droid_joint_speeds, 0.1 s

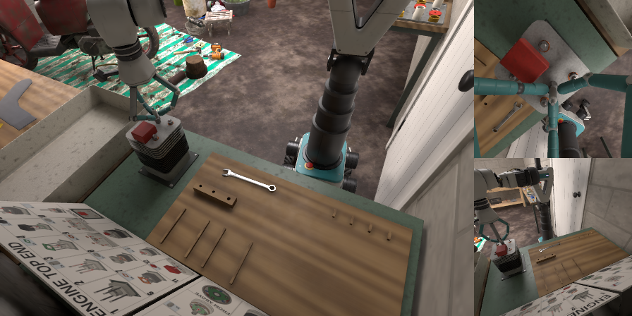R joints 88 83 -78 113 92 -96 -155, 477 -491 169, 0 1 -100, -100 -9 0, 14, tips 0 -14 167, 12 7 168, -11 7 167. Torso joints 318. Base. Camera 905 -74 662, -57 -25 -78, -32 94 -7

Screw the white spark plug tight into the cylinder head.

[0.00, 0.00, 0.00, 0.00, 0.00, 0.00, 0.00, 0.92, 0.000, 0.000, 0.000, 0.000, 0.000, 0.000, 0.000, 0.000, 0.000, 0.000, 0.000, 0.000, 0.00]
